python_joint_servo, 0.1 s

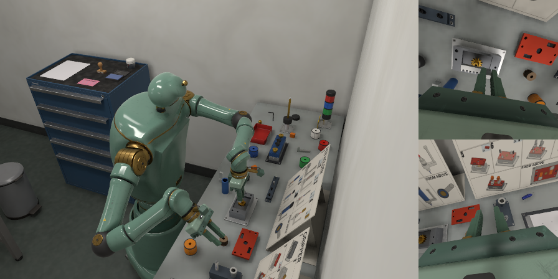R joints 21 64 2 138 75 -96 -109, 502 -353 159, 74 0 -67, 0 -100 0, 26. L joints 99 -3 -84 78 119 -115 -62, 498 -88 111, 7 -2 -100, -1 -100 2, 11. Torso joints 232. Base. Camera 797 -1071 1157, -32 74 -59, 93 38 -4
right.servo_j([0.363, 1.123, 0.031, 2.402, 1.316, -1.677, -1.901])
right.gripper.move(0.026)
left.servo_j([1.729, -0.055, -1.457, 1.366, 2.081, -2.010, -1.075])
left.gripper.move(0.011)
torso.move(0.232)
base.move(0.000, 0.000, 0.000)

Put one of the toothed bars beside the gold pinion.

right.servo_j([0.361, 1.123, 0.033, 2.402, 1.315, -1.676, -1.902])
left.servo_j([1.713, -0.054, -1.461, 1.372, 2.060, -1.998, -1.079])
left.gripper.move(0.000)
